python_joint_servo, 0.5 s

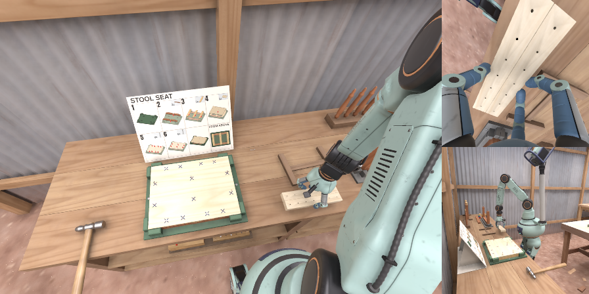R joints 34 33 135 19 9 -52, 271 -192 845, 0 0 -100, 100 0 0, 52, tips 0 -54 147, 14 20 142, -13 20 142. Torso joints 309. Base. Head -10 54. Camera 42 198 1552, 58 -10 -81, -17 -99 0
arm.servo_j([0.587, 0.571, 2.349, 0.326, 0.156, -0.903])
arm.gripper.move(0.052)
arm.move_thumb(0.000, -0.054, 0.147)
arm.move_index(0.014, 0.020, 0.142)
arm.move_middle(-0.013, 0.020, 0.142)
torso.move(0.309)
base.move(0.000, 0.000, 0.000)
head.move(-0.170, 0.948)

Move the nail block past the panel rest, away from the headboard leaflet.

arm.servo_j([0.578, 0.652, 2.334, 0.534, 0.096, -1.105])
arm.gripper.move(0.037)
arm.move_thumb(0.000, -0.028, 0.143)
arm.move_index(0.010, 0.005, 0.138)
arm.move_middle(-0.010, 0.005, 0.137)
